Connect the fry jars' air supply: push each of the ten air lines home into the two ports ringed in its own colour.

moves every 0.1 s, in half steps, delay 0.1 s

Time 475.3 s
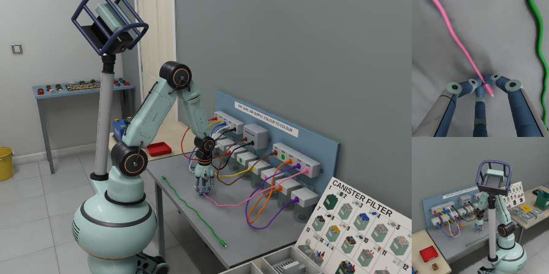C521 R501713613500600500409500541005t500495647i515508647m491505648e471570594

R499506497499500502500m507496499
R499506497i498499499m508496499
hold
Rt500520488i477487486m524486482
Rt500534473i460477465m540477458
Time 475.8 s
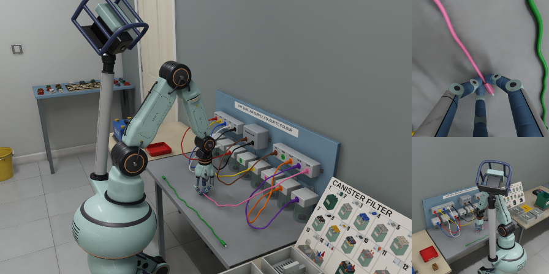C521 R501712613500600501409500541004t500495648i515508648m493504650e471570594

Rt500542459i454473445m546473435
R499504497
R499492497i457474447m545473437
R498478499t500540461i457474448
R498464499t500539464i459474452m544474442
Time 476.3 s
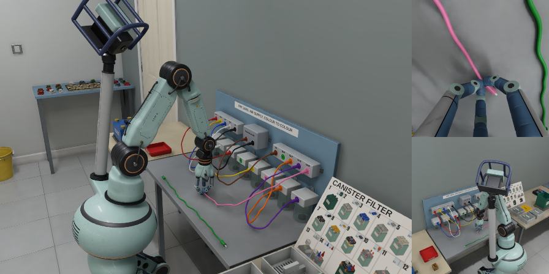C521 R501711612500600500409500541000t500498646i510508646m494504648e470569593

R500456500t500535470i462476460m541475451
R500460500t500530476i467479469m537478461
R499472502t500525482i472482477m532480470
R500486500t500526481i471482476m533480469
Rt500530477i467479470m537478462
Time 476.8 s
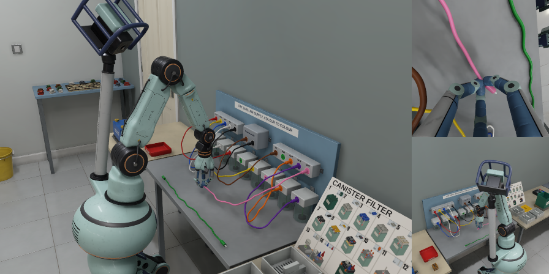C521 R500702612500600500409500541000t500498647i511508646m494504648e463564589

R500500500t500533473i463477464m540476456
Rt500536468i460476457m543475448
Rt500539464i458474451m545474441
Rt500540461i457474447m545473437
hold
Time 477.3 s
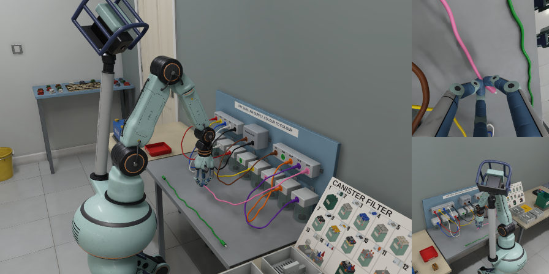C521 R500702612500600500409500541000t500499646i510508646m494505648e463564589

hold
hold
Rt500539462i458473448
hold
hold
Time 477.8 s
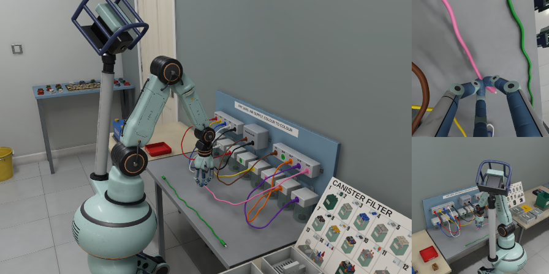C521 R500702612500600500409500541000t500499646i510508646m494505648e463564589

hold
hold
hold
hold
hold
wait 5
